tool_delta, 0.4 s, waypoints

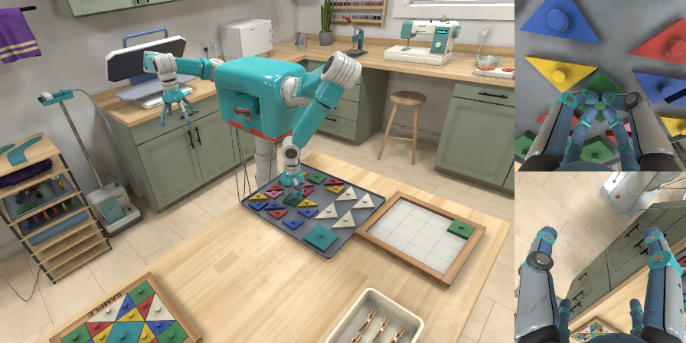R -365 469 1129, 0 100 0, 68 0 -73, 126, tips 0 -73 123, 72 0 123, 0 72 123, -72 0 123. L 66 737 901, -1 100 0, -59 0 -80, 11, tips 0 12 123, 12 0 123, 0 -13 123, -13 0 123. Base. Camera 766, -5 56 83, 100 10 0

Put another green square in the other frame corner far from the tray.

R500500500 L501501473500500500489t500494497i492500496m500509496r509500496 B500500500
